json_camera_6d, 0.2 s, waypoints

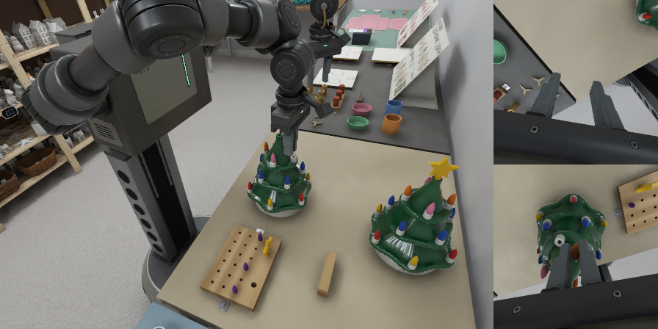R 108 -40 693, 7 77 63, -54 56 -63, 11. L 218 -262 866, 8 77 63, -95 25 -19, 40. Base. Camera 1460, -8 -77 -63
{"right": {"position": [0.108, -0.040, 0.693], "rotation": [0.840, 0.291, -0.458, -0.538, 0.562, -0.628], "gripper": 0.011}, "left": {"position": [0.218, -0.262, 0.866], "rotation": [0.299, 0.587, -0.752, -0.951, 0.247, -0.185], "gripper": 0.040}, "base": [0.000, 0.000, 0.000]}

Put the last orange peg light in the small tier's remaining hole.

{"right": {"position": [0.122, -0.051, 0.711], "rotation": [0.871, 0.259, -0.416, -0.485, 0.585, -0.650], "gripper": 0.009}, "left": {"position": [0.218, -0.262, 0.866], "rotation": [0.299, 0.586, -0.753, -0.951, 0.247, -0.186], "gripper": 0.040}, "base": [0.000, 0.000, 0.000]}
